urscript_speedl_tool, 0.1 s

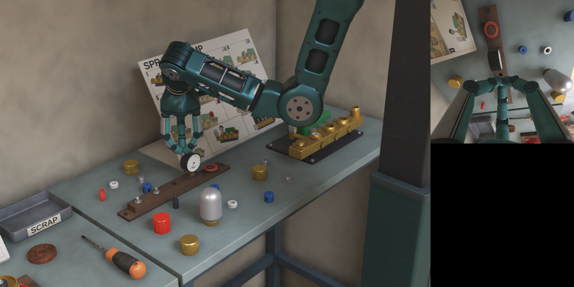R -95 590 1209, -1 100 0, 9 0 -100, 3, tips 0 -10 152, 7 4 152, -9 5 152. Base. Camera 707, -1 44 90, 100 3 0

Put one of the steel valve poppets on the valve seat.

speedl(in_tool([0.126, -0.045, -0.019, -0.07, 0.04, 0.25]), a=5)
rq_move(255)
set_thumb([0.000, 0.000, 0.000])
set_index([0.000, 0.000, 0.000])
set_middle([0.000, 0.000, 0.000])
set_base([0.000, 0.000, 0.00])
